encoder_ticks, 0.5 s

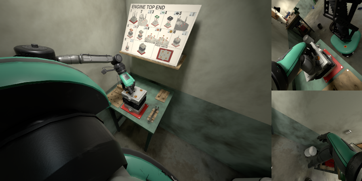R joints 18 72 28 112 77 -103 14, 378 -440 493, 0 0 -100, 100 0 0, 96, tips 15 -12 123, 21 106 124, 4 106 125, -13 107 122, -28 104 102. L joints 49 88 -68 95 125 -73 -99, 339 395 185, 0 0 -100, 7 100 0, 10, tips 17 -29 106, 18 -65 108, 6 -43 74, -10 -40 66, -21 -40 59. Torso joints 406. Base. Head 43 45. Camera 63 56 641, 51 48 -71, 68 -73 -1
2255,2872,2366,3327,2928,874,2206,96,15,-12,123,21,106,124,4,106,125,-13,107,122,-28,104,102,2608,3046,1279,3134,3473,1222,927,10,17,-29,106,18,-65,108,6,-43,74,-10,-40,66,-21,-40,59,406,0,0,2048,2537,2559

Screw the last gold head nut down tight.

2256,2872,2365,3327,2928,874,2206,96,15,-12,123,21,106,124,4,106,125,-13,107,122,-28,104,102,2577,3126,1262,3208,3522,1398,1063,3,17,-34,106,18,-59,108,6,-44,74,-10,-40,66,-21,-39,60,406,0,0,2048,2538,2559
